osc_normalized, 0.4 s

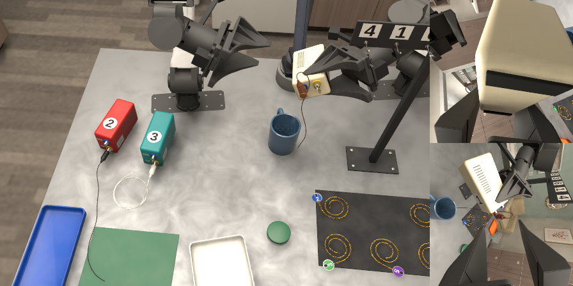R 193 -146 294, 32 88 -34, 9 33 94, 54. L 221 -34 229, 38 -88 -30, 26 41 -88, 50. Camera 785 -270 850, -57 3 -82, 7 100 -1

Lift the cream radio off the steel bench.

[0.078, 0.268, -0.153, -0.163, 0.016, 0.378, 0.09, -0.098, 0.154, -0.052, 0.379, -0.199, -0.072, -0.19]
